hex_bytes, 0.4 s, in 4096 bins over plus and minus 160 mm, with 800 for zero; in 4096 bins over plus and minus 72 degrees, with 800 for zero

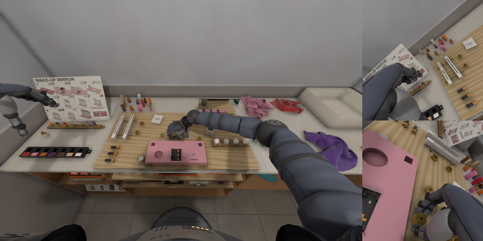R -41 623 422, 0 100 -1, -97 0 26, 17, tips 15 29 124, 24 61 126, 6 61 125, -10 40 63, -21 39 57. L -430 264 255, 0 100 0, 0 0 -100, 96, tips 15 12 123, 21 -106 124, 4 -106 125, -13 -107 122, -28 -104 102. Base. Head 0 48. Camera 1456, 0 74 67, 100 0 0

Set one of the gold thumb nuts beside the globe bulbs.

7304946208017F894DF927FE7D08197F980F8148048258088027FF7C47F98007EC800800800800800800000800800800800800800800800800800800800800800800800800800800800
